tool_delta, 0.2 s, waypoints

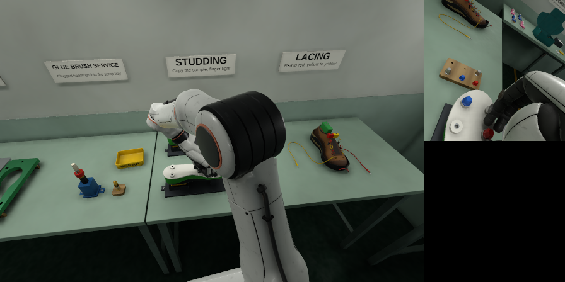R -25 620 516, -1 100 0, 98 1 -17, 22, tips 21 45 177, 34 88 178, 9 88 178, -14 57 94, -30 55 84. Base. Camera 761, 0 67 75, 100 0 0

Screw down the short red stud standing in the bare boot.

R497501501499500461501t500500500i500500500m500501500r500500500l500500500 B500500500
